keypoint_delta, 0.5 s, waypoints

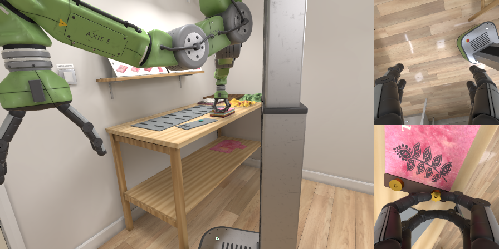R 212 285 1348, -3 99 -10, 94 0 -34, 14, tips 19 -15 130, 18 14 131, -18 5 129, -18 -5 129. L -243 129 327, 0 100 0, 80 0 61, 126, tips 18 74 147, 18 -74 147, -18 -74 147, -18 74 147. Base. Camera 324, -2 25 97, 100 7 0

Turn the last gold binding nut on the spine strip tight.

R498500502508499510472499504t500514492i500479487m500483489r500516488 L500500500 B500500500
